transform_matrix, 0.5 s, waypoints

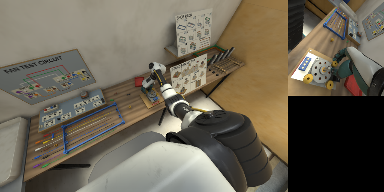R 490 -311 892, 0 -1 -100, 12 99 -1, 23, tips 15 28 124, 24 67 126, 6 66 126, -10 41 57, -22 40 52. Base. Head -29 55. Camera 54 -38 1553, 50 -28 -82, -49 -87 0
matrix: -0.993 0.121 -0.004 0.490 0.121 0.993 -0.010 -0.311 0.003 -0.010 -1.000 0.892; gripper: 0.023; thumb: 0.015 0.028 0.124; index: 0.024 0.067 0.126; middle: 0.006 0.066 0.126; ring: -0.010 0.041 0.057; little: -0.022 0.040 0.052
base: 0.000 0.000 0.000
head: -0.507 0.958

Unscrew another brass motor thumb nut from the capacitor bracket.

matrix: -0.367 0.930 -0.008 0.489 0.930 0.367 -0.002 -0.308 0.002 -0.008 -1.000 0.892; gripper: 0.024; thumb: 0.016 0.028 0.124; index: 0.024 0.066 0.125; ring: -0.010 0.041 0.059; little: -0.021 0.039 0.056
